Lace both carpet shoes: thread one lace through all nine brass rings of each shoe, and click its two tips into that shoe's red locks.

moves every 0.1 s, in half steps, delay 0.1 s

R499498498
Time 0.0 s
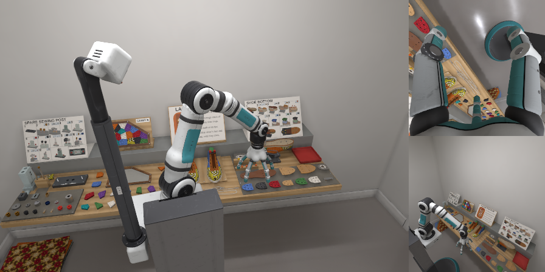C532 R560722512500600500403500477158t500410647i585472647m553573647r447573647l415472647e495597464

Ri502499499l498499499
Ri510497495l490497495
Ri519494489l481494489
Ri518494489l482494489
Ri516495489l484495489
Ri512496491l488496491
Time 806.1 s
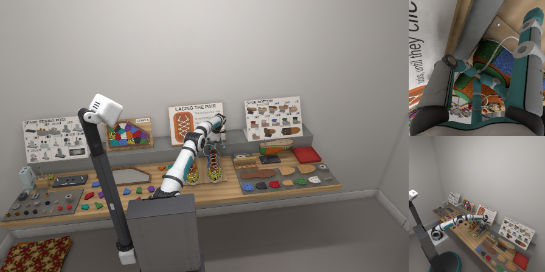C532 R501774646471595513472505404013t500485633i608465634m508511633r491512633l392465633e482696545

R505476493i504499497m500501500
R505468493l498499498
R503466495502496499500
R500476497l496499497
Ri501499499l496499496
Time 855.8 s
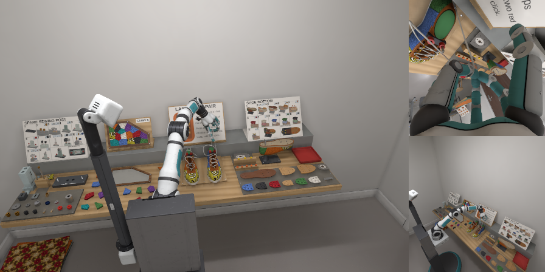C532 R514737642552585506585448492000t500494635i589471645m506504637r495504637l411471645e463675539

hold
hold
hold
hold
hold
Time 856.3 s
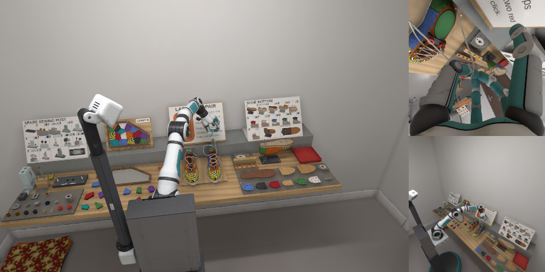C532 R514737642552585506585448492000t500494635i589471645m506504637r495504637l411471645e463675539

hold
hold
hold
hold
hold
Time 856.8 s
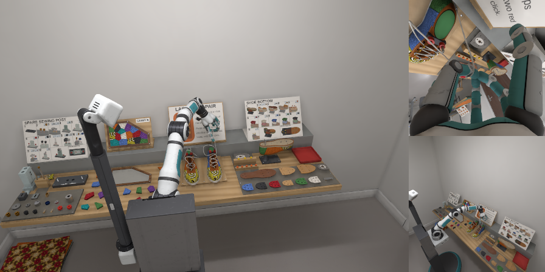C532 R514737642552585506585448492000t500494635i589471645m506504637r495504637l411471645e463675539

hold
hold
hold
hold
hold
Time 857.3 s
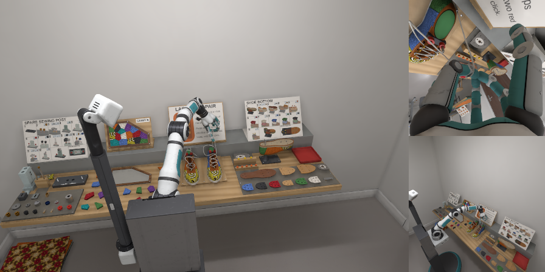C532 R514737642552585506585448492000t500494635i589471645m506504637r495504637l411471645e463675539

hold
hold
hold
hold
hold
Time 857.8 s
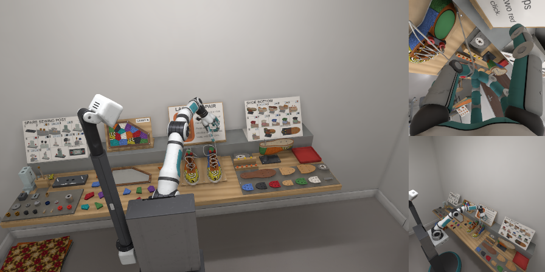C532 R514737642552585506585448492000t500494635i589471645m506504637r495504637l411471645e463675539

hold
hold
hold
hold
hold
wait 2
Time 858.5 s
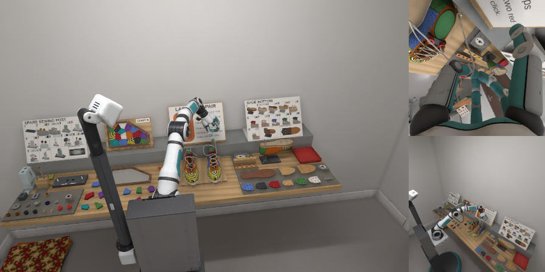C532 R514737642552585506585448492000t500494635i589471645m506504637r495504637l411471645e463675539

hold
hold
hold
hold
hold
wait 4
